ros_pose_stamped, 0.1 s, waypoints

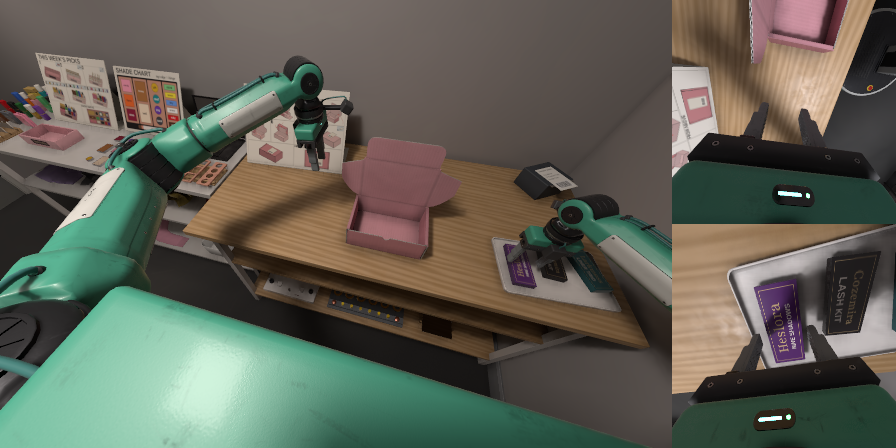R 594 -420 46, -1 0 -100, 3 -100 0, 67. L 642 212 232, 0 -10 -99, -100 0 0, 45. Base. Camera 129 19 638, 60 17 -79, 27 -96 0
right_pose: {position: {x: 0.5945, y: -0.4204, z: 0.0458}, orientation: {x: 1.000, y: 0.014, z: -0.003, w: 0.000}}
right_gripper: {position: 0.0667}
left_pose: {position: {x: 0.6424, y: 0.2124, z: 0.2325}, orientation: {x: 0.707, y: -0.706, z: 0.035, w: 0.037}}
left_gripper: {position: 0.0454}
base: {forward: 0.0000, left: 0.0000, turn_left: 0.000}

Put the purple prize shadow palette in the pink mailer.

right_pose: {position: {x: 0.5945, y: -0.4204, z: 0.0218}, orientation: {x: 1.000, y: 0.018, z: -0.004, w: 0.006}}
left_pose: {position: {x: 0.6423, y: 0.2138, z: 0.2330}, orientation: {x: 0.707, y: -0.706, z: 0.035, w: 0.037}}
base: {forward: -0.0001, left: 0.0000, turn_left: -0.001}
